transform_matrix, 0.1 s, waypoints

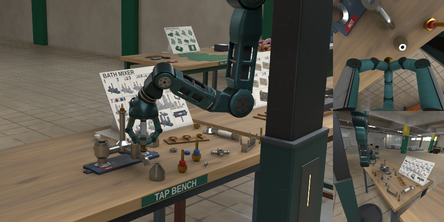R 281 238 980, 0 0 -100, -98 -20 0, 4, tips 0 -10 135, 9 5 136, -9 5 136. Base. Camera -766 1353 1465, 63 -74 -24, -76 -65 1
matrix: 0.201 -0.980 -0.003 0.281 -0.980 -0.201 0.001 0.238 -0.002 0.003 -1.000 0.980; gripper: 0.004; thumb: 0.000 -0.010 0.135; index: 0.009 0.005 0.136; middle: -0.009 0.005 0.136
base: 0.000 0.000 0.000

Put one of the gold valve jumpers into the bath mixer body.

matrix: 0.211 -0.978 0.005 0.280 -0.978 -0.211 -0.002 0.238 0.003 -0.004 -1.000 0.980; gripper: 0.000; thumb: 0.000 -0.007 0.133; index: 0.005 0.001 0.132; middle: -0.005 0.000 0.131
base: 0.001 0.000 -0.066
